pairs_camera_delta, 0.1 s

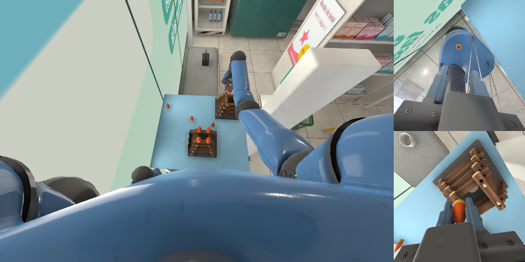R 213 -278 881, 0 42 91, 84 50 -23, 25. L -218 271 729, 0 41 91, 80 -54 25, 42. Base. Camera 860, 0 -42 -91

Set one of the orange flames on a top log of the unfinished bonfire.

R: position x=-1 y=+2 z=+0 rotation rx=+0.0 ry=-0.1 rz=+0.0 grip=-25 | L: position x=+0 y=+0 z=+0 | base forward=+0 left=+0 turn_left=+0.0
